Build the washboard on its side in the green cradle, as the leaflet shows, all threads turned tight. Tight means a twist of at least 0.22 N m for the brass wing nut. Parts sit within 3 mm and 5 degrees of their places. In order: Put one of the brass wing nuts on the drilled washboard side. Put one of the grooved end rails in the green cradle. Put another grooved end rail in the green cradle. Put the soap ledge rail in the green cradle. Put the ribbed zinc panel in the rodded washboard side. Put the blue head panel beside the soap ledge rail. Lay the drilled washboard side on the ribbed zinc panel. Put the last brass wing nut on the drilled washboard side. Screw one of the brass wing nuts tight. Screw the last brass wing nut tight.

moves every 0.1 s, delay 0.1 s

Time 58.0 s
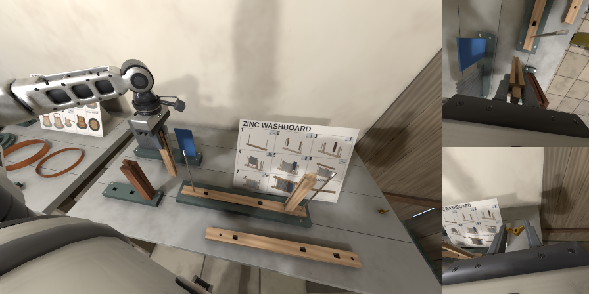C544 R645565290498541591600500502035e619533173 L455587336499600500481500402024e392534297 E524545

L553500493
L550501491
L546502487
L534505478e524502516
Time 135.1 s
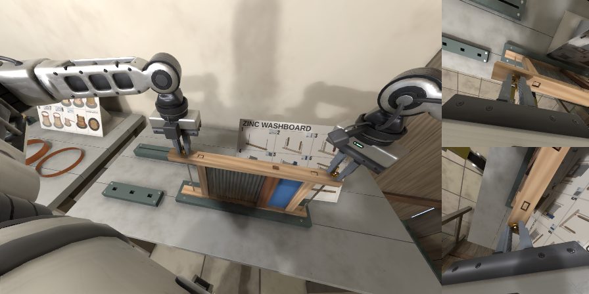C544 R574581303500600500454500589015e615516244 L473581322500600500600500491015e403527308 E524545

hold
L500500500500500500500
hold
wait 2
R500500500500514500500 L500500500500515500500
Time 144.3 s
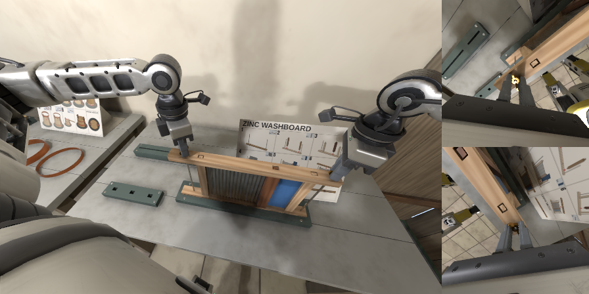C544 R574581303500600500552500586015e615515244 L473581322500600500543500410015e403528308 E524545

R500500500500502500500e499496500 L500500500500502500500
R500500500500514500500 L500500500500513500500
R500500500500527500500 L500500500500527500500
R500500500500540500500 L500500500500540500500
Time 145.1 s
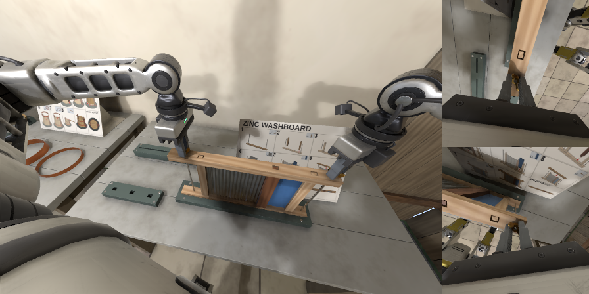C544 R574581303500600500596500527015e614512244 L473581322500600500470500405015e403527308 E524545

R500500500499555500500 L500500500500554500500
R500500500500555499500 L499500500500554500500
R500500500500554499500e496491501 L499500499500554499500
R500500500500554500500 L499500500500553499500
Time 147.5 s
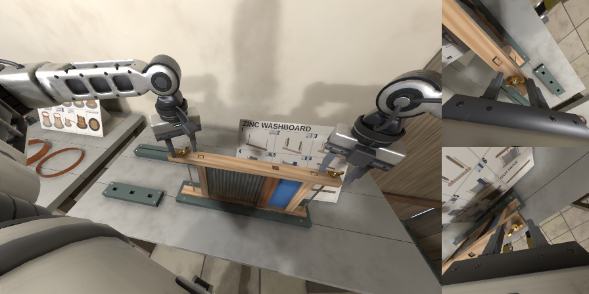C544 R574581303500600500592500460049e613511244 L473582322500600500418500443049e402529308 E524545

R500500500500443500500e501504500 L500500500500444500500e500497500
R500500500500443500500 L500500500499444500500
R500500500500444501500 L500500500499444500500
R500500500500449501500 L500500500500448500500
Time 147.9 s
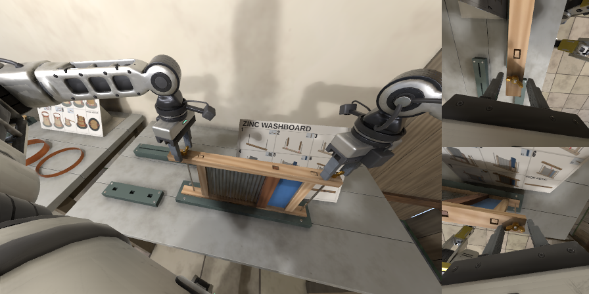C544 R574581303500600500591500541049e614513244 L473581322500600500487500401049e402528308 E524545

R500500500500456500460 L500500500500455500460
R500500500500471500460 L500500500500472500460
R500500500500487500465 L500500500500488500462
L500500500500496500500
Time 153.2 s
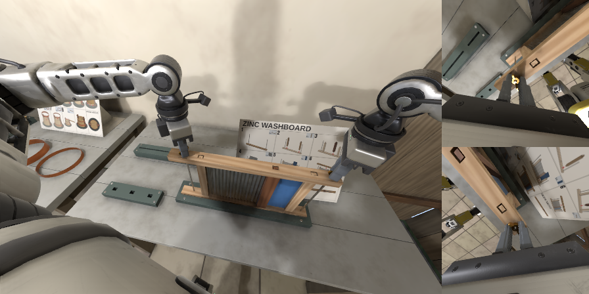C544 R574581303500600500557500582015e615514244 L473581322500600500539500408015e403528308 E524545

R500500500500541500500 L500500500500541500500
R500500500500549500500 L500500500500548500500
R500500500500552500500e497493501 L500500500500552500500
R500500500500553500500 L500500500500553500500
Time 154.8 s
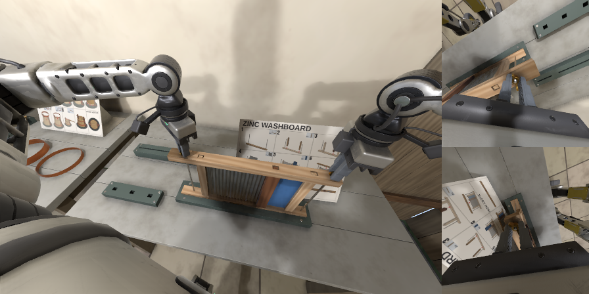C544 R574581303500600500451500413015e610504244 L473581322500600500452500587015e402529308 E524545

R500501500499518500500 L499501500500518500500
R500500500500501500500 L500500500500501500500
R500499500500480500500 L501499500500480500500
R500500500500463500500 L501499500500462500500
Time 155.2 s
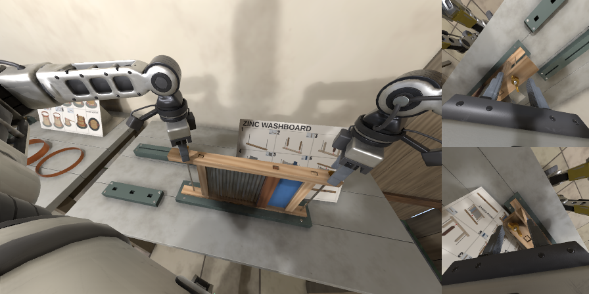C544 R574581303500600500448500415049e610504244 L473581322500600500455500589049e402529308 E524545

R500500500500452500500 L500500501500451500500
R500500500500446500500 L500500501500446500500e498496499
R500500500500444500500 L500500500500444500500
R500500500500444500500e503505499 L500500500500443500500
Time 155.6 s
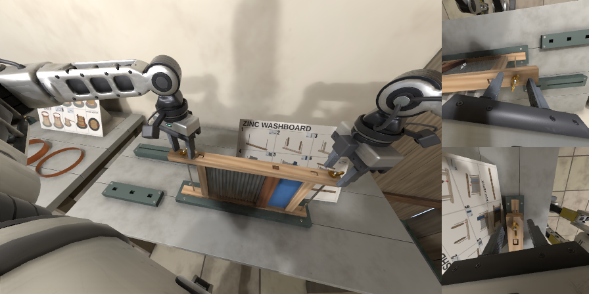C544 R574581303500600500521500402049e612507244 L473581322500600500405500533049e402528308 E524545

R500500500500443500500 L500500500500443500500
R500500500500443500500 L500500500500443500500
R500500500500444501500 L500500500500443500500
R500500500500444501500e502504499 L500500500500444500500
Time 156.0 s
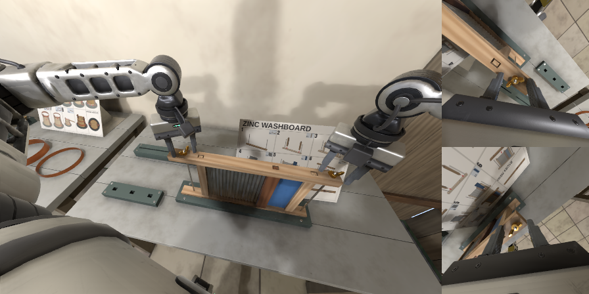C544 R574581303500600500581500441049e613510244 L473582322500600500408500461049e402528308 E524545

R500501500500443500500 L500500500500444500500
R500500500500443500500 L500500500500443500500e500498500
R500500500500443500500 L500500500500443500500
R500500500500444500500 L500500500500444500500
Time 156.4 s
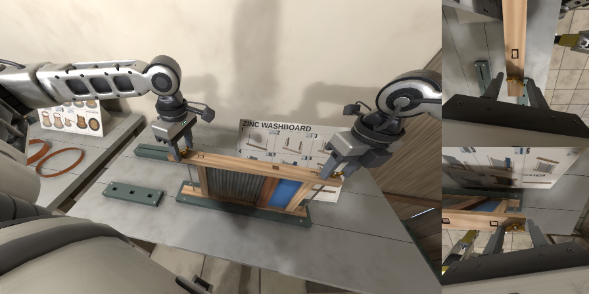C544 R574581303500600500598500521049e614512244 L473582322500600500468500405049e402529308 E524545

R500500500500449500500 L500501500499448500500e500499500
R500500500500456501460 L500500500499455500460
R500500500500472501460 L500500500500471500460
R500500500500487500460 L500500500500487500462
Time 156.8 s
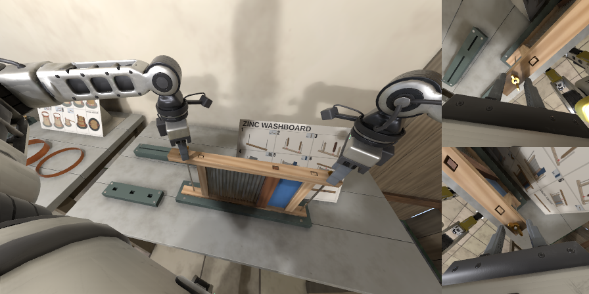C544 R574581303500600500561500579029e615515244 L473582322500600500537500407023e403528308 E524545

R500500500500496500485
L500500500
hold
hold
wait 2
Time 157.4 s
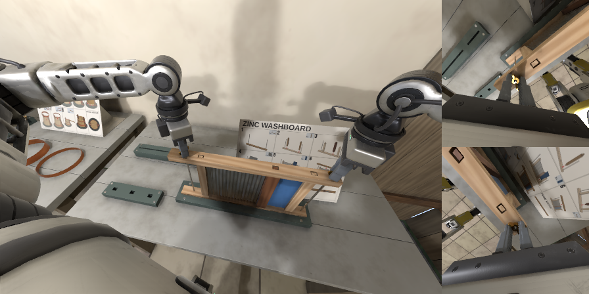C544 R574581303500600500556500583015e615515244 L473582322500600500543500410015e403528308 E524545

R500500500500513500500 L500500500500517500500
R500500500500528500500e498495501 L500500500500535500500
R500500500500541500500 L500500500500548500500
R500500500500549500500 L500500500500554500500e498497499
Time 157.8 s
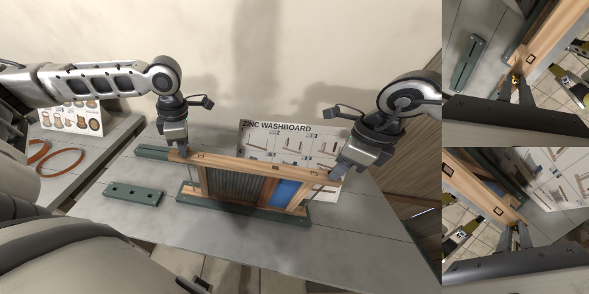C544 R574582303500600500582500558015e614514244 L473582322500600500500500400015e403529308 E524545

R500500500500552500500 L500500500500556500500
R500500500500553500500e497493501 L500500499500556500500
R500500500500553499500 L500500499500557500500
R500500500500553499500 L500500499500557500500
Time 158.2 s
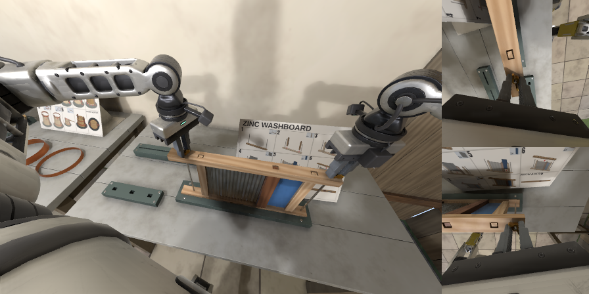C544 R574581303500600500600500494015e614512244 L473581322500600500434500425015e403528308 E524545

R500500500500554500500 L500500499500557499500
R500500500500554500500e497492501 L500500500500557500500
R500500500500553500500 L500500500500557500500
R500500500499553500500 L500500499500556500500
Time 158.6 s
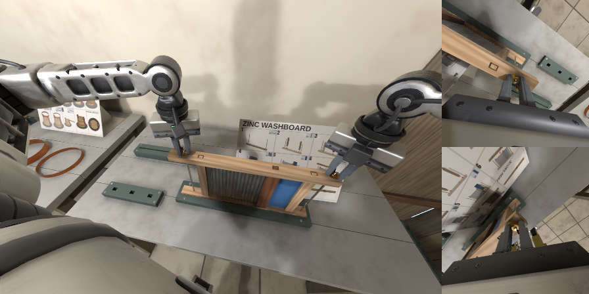C544 R574582303500600500566500425015e613510244 L473582322500600500400500499015e403529308 E524545

R500500500499553500500 L500500499500551500500
R500500500500554499500 L500500500500542500534e498498499
R500500500500554499500e495490501 L500500500500524500500
R500500500500552500500 L500500500500503500500
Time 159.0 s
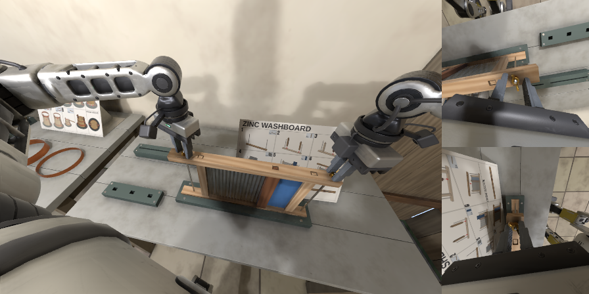C544 R574582303500600500483500401015e611506244 L473582322500600500423500563049e402528308 E524545

R500500500500544500500 L500500500500481500500
R500500500499534500534 L500500500500463500500
R500500499499518500500 L500500500500451500500
R500500499500501500500 L500500500500446500500
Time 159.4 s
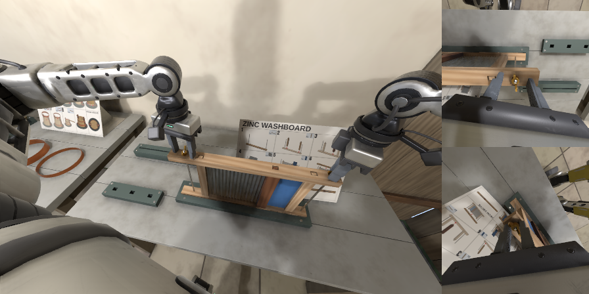C544 R574582303500600500439500421035e610504245 L473582322500600500405500531049e403529308 E524545

R500500500500480500500 L500500500500444500500
R500500500500463500500 L500500500500443500500e499496499
R500500500500452500500e503505499 L500500500500443500500
R500500500500446500500 L500499500500444500500
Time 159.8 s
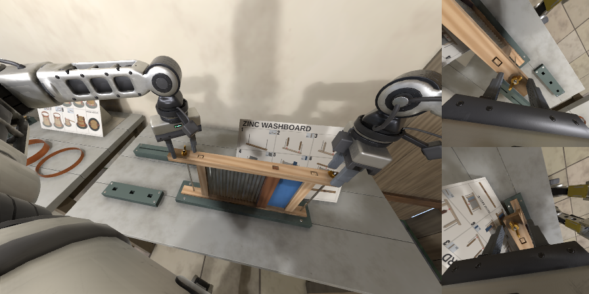C544 R574581302500600500471500404049e611505244 L473582322500600500413500451049e402528308 E524545

R500500500500444500500 L500500500500444500500
R500501500500444500500 L500501500500443500500
R500500500500444500500 L500500500500443500500
R500500500500443501500e502505499 L500500500500444500500
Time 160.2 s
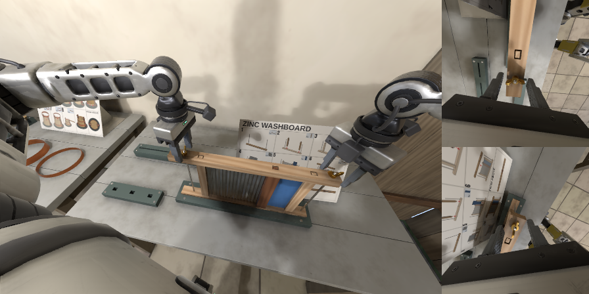C544 R574582303500600500550500413049e612508244 L473582322500600500478500403049e402528308 E524545

R501500500500443501500 L500500500500444500500
R500500501500443500500 L500500500500444500500e500498500
R500500500500444500500 L500500500500448500500
R500500500500444500500 L500500500500455499460
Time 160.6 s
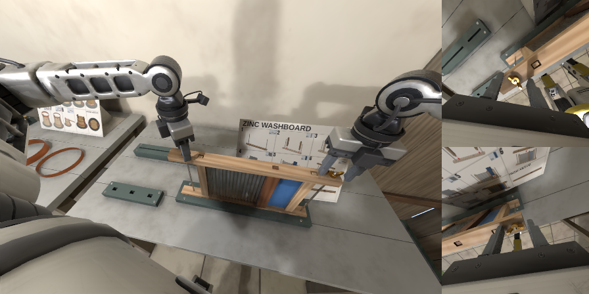C544 R574582303500600500599500490049e613512244 L473582322500600500563500423049e403528308 E524545

R500500500500443500500 L500500500499471499460
R500500500500444501500e502504499 L500500500499487500468
R500500500500448501500
R500500500500456500460
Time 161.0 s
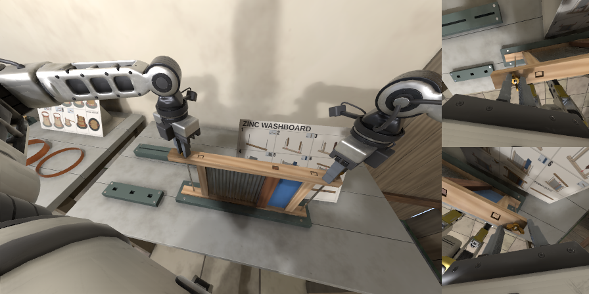C544 R574582303500600500582500558049e614514244 L473582322500600500582500442015e402528308 E524545

R500501500500472500460
R500500500500487500460
R500500500500496500483
hold
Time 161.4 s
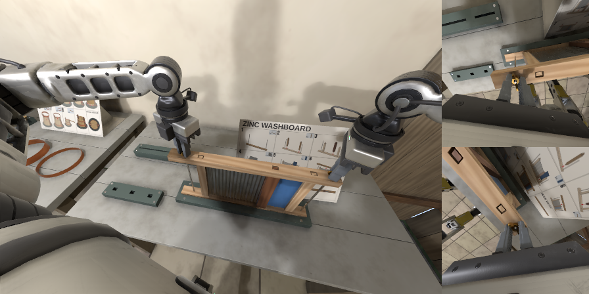C544 R574582303500600500556500583015e615515244 L473582322500600499582500442015e402528308 E524545

hold
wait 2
R500500500500514500500
R500500500500529500500
R500500500500541500500e498494500
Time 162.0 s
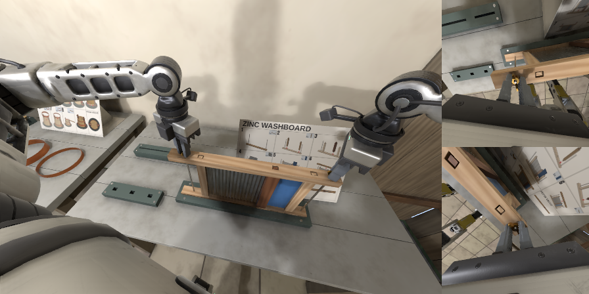C544 R574582303500600500567500574015e615515244 L473582322500600499582500442015e402528308 E524545

R500500500500549500500
R500500500500553500500
R500500500500554500500
R500500500500555500500e498493500
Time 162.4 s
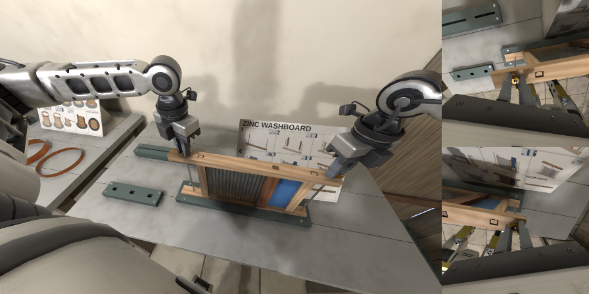C544 R574582303500600500599500512015e614513244 L473582322500600499582500442015e402528308 E524545

R500500500500553499500
R500500500500546499500
R500500500500535500534
R500500500500518500500
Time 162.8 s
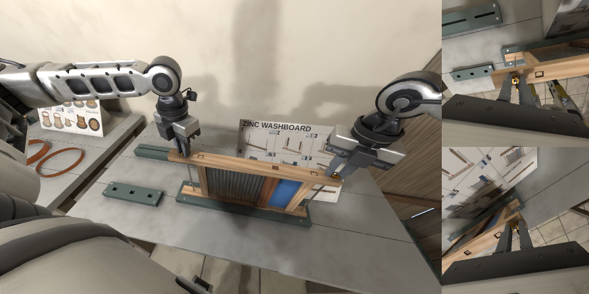C544 R574582303500600500580500439025e613510244 L473582322500600499582500442015e402528308 E524545

R500500500500501500500
R500500500500481500500
R500500500500463500500
R500500500500452500500e501502500
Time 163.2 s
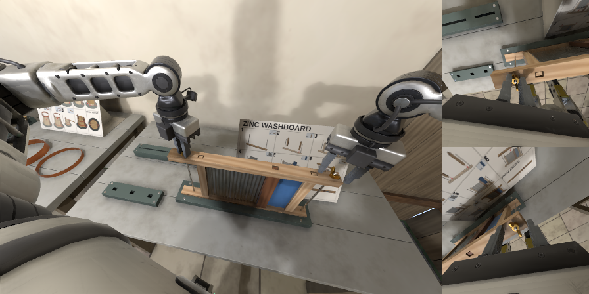C544 R574582303500600500591500459049e614512244 L473582322500600499582500442015e402528308 E524545

R500500500500446500500
R500500500500444500500
R501500500500443500500
R500500500500443500500
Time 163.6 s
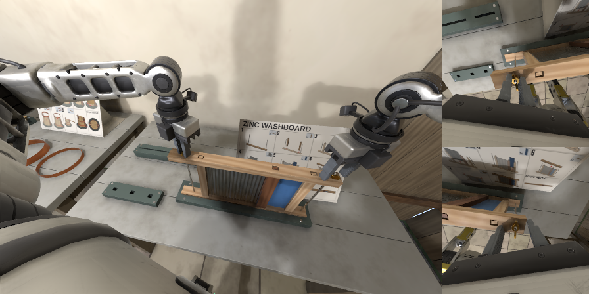C544 R574582303500600500592500539049e614514244 L473582322500600499582500442015e402528308 E524545

R500500499500444500500e501502499
R500500500500444500500
R500500500500443500500
R500500500500443500500
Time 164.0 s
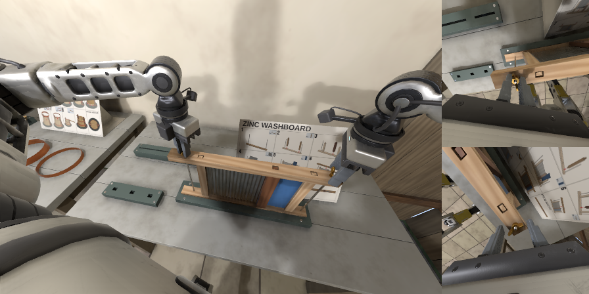C544 R574582303500600500543500590049e614515244 L473582322500600499582500442015e403528308 E524545

R500500500500443501500
R500500500500444501500e501502499
R500500500500445500500
R500500500500448500500
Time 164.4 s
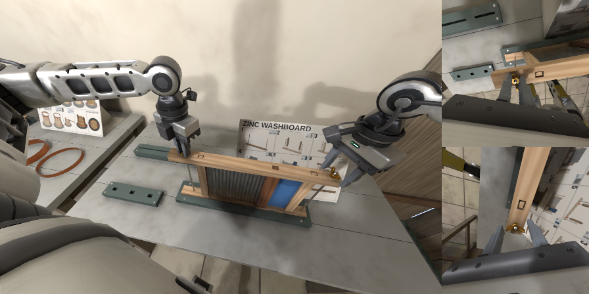C544 R574582303500600500453500588049e615517244 L473582322500600499582500442015e402528308 E524545

R500500500500455500460
R500500500500472500460
R500500500500487500460
R500500500500496500480
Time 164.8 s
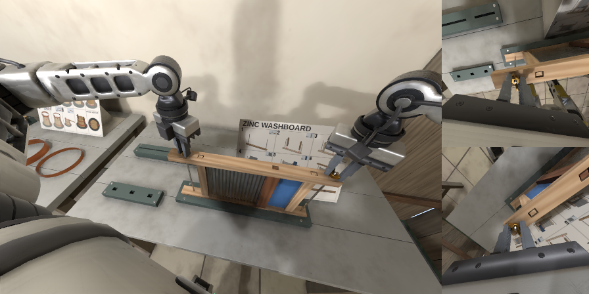C544 R574582303500600500420500560015e615518244 L473582322500600499582500442015e402528308 E524545

hold
hold
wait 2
R500500500500514500500 L500500500501513500500
R500500500500529500500 L500500500501528500500
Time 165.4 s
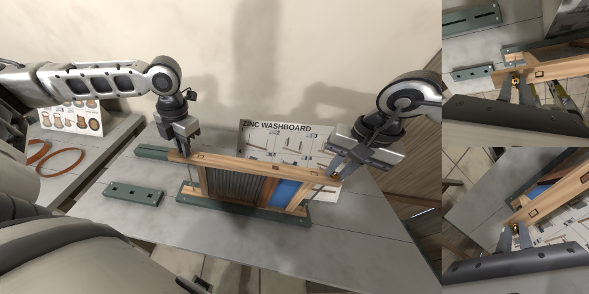C544 R574582303500600500420500560015e616519244 L473582322500600500581500441015e403528308 E524545

R500500500500541500500e499494500 L500500500500542500500e500498499
R500500500500548500500 L500500500500549500500
R500500500500545500500 L500500500500545500500
R500500500500538500500 L500500500500537500500
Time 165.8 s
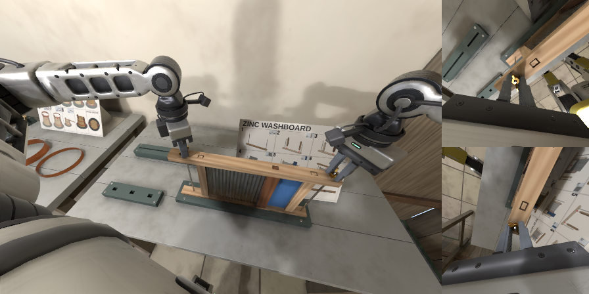C544 R574582303500600500469500595015e615517244 L473582322500600500532500405015e402528308 E524545

R500500500500529500500 L500500500500529500500
R500500500500525500500 L500500500500525500500
R500500500500527500500 L500500500500527500500
R500500500499531500500e498495501 L500500500500531500500
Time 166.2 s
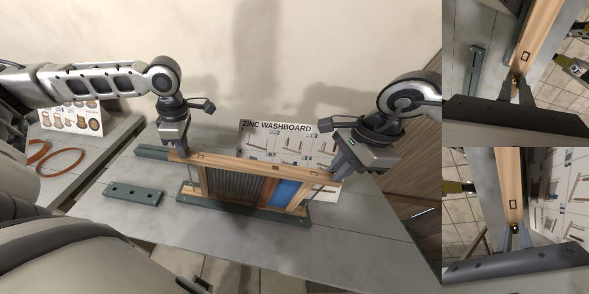C544 R574582303500600500511500599015e615517244 L473582322500600500491500400015e402529308 E524545

R500500500499529500500 L500500500500529500500e501496500
R500500500500523500500 L500500500500524500500
R500500500500513500500 L500500500500515500500
hold
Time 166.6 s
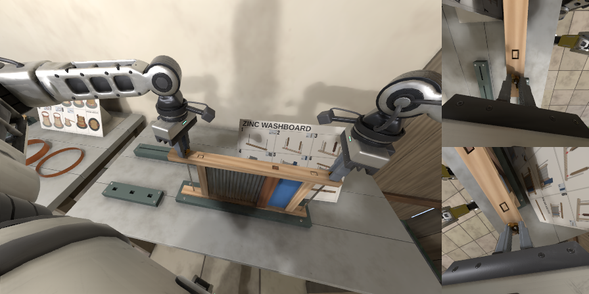C544 R574582303500600500545500589015e615515244 L473582322500600500457500410016e402528308 E524545

hold
R500500500500516500500
R500500500500530500500
R500500500500536500500
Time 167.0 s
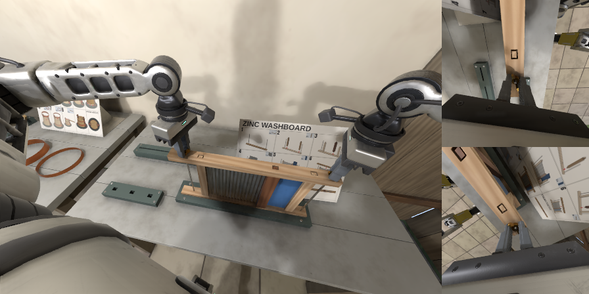C544 R574582303500600500558500581015e615515244 L473582322500600500455500410016e402528308 E524545

R500500500500534500500
R500500500500522500500
hold
hold
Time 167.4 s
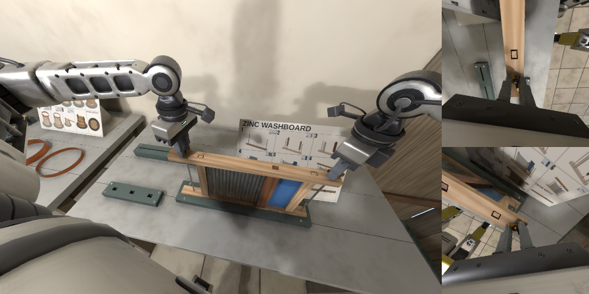C544 R574582303500600500584500555015e614514244 L473582322500600500455500411016e402528308 E524545

hold
R500500500499502500540 L500500500500502500540
R500500500499502500540 L500500500500502500540
R500500500500501500531 L500500500500502500527
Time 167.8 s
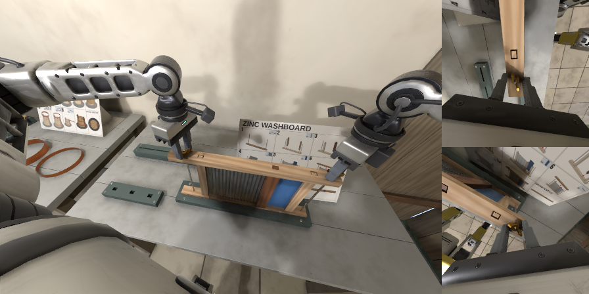C544 R574582303500600500584500554055e614514244 L473582322500600500454500411056e402528308 E524545

hold
R500496499 L500496500
R500489500 L500489500
R500479498 L499479498
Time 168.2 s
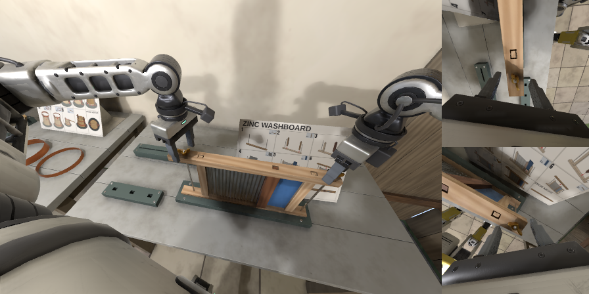C544 R574580303500600500584500554060e614514244 L473581322500600500453500412060e402528308 E524545

R500470495e499484493 L498470496
R501467487 L494467488
R501470474 L489470476
R502476465 L485476468
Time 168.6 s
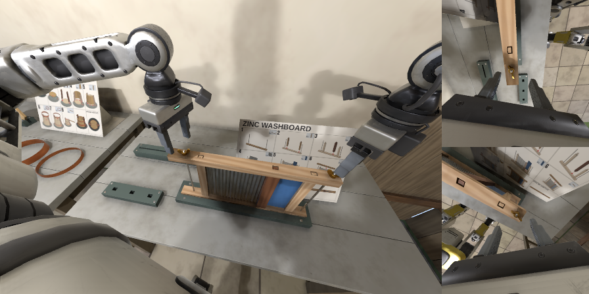C544 R574568299500600500584500554060e615509240 L472568318500600500453500412060e402525307 E524545

R502480463 L484480466
R502484468 L487485471
R501489477 L491490480
R501494487 L494494488
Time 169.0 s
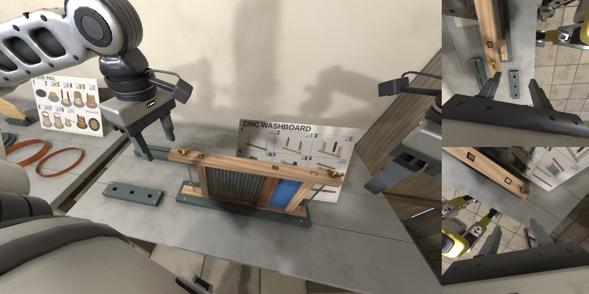C544 R575560284500600501584500554060e619506228 L466560306500600501453501412060e396523301 E524545

hold
hold
hold
hold
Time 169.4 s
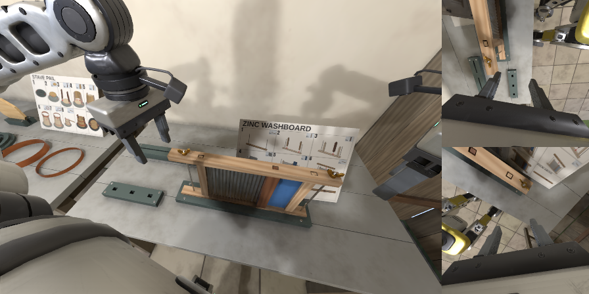C544 R575559282500600500584500554060e620506225 L465559303500600500453500412060e395523300 E524545

hold
hold
hold
hold
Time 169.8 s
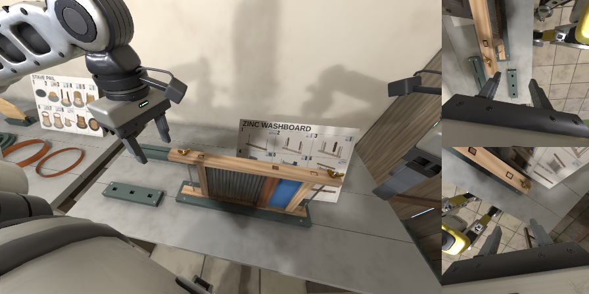C544 R575559282500600500584500554060e620506225 L465559303500600500453500412060e395523300 E524545

hold
hold
hold
hold
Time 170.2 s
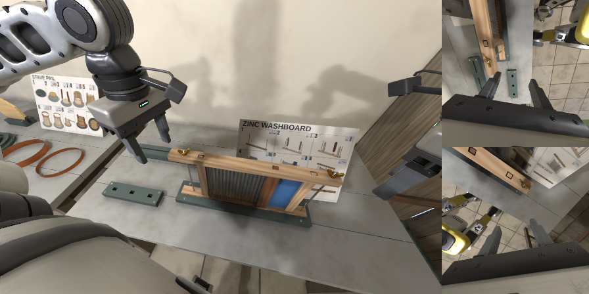C544 R575559282500600500584500554060e620506226 L465559303500600500453500412060e395523300 E524545

done
